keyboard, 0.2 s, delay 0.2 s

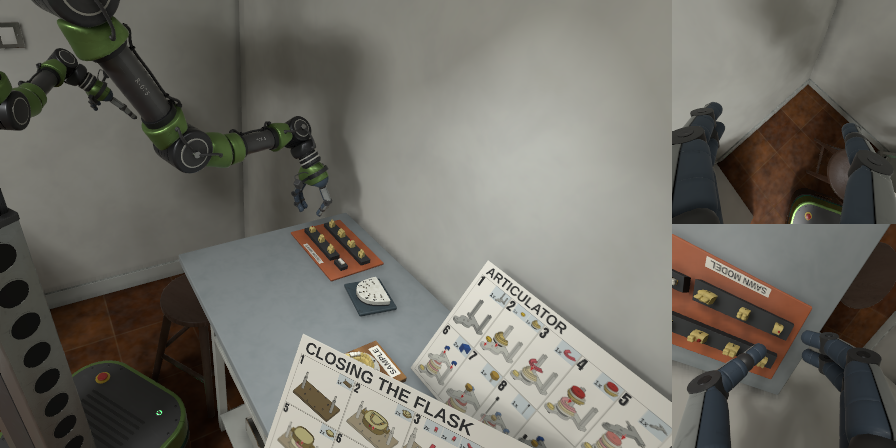R -9 750 1194, 0 100 0, -88 0 47, 38, tips 0 -28 145, 12 27 146, -12 27 146. L -735 667 1621, 10 80 60, 96 9 -27, 126, tips 0 75 145, 12 -74 147, -12 -74 147. Base. Camera 849, 5 56 83, 100 -9 0

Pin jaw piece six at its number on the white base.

R> d4 f17 s6 e1 x8 index 0 2 1 middle 0 1 0
